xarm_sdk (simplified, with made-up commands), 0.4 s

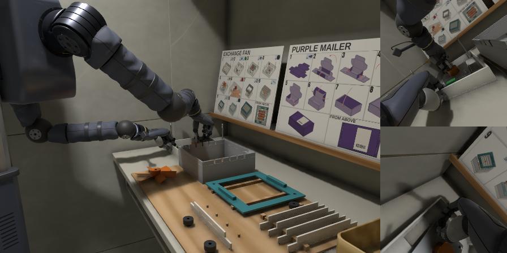R 659 -206 839, -8 3 -100, 95 -29 -8, 17, tips 15 30 124, 24 64 125, 6 62 125, -10 41 57, -22 41 51. L 522 -137 823, 47 -19 -86, -81 29 -50, 0, tips 13 -51 119, 16 -62 124, 7 -45 63, -10 -43 56, -22 -42 51. Base. Camera -427 -875 1189, 81 54 -22, 55 -83 -3
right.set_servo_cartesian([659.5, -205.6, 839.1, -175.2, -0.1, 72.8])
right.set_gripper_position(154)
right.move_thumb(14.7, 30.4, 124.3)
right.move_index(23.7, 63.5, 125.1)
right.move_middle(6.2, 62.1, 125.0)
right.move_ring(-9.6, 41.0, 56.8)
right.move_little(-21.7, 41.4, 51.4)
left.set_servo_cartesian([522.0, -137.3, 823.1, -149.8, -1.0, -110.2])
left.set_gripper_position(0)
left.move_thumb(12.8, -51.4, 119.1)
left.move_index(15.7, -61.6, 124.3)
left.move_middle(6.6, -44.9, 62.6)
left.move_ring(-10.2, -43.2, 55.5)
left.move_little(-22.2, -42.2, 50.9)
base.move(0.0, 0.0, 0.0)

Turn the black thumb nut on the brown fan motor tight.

right.set_servo_cartesian([661.4, -205.1, 838.1, -175.1, -0.1, 36.7])
right.set_gripper_position(152)
right.move_thumb(14.6, 29.0, 124.3)
right.move_index(23.7, 65.2, 125.1)
right.move_middle(6.3, 63.0, 124.9)
right.move_ring(-9.6, 42.0, 56.8)
right.move_little(-21.4, 41.5, 51.1)
left.set_servo_cartesian([523.6, -136.7, 813.2, -150.7, -0.9, -110.1])
left.move_thumb(25.8, -80.0, 99.4)
left.move_index(30.7, -8.2, 82.6)
left.move_middle(6.5, -44.9, 62.6)
left.move_ring(-10.4, -43.5, 55.3)
left.move_little(-21.8, -42.3, 51.0)
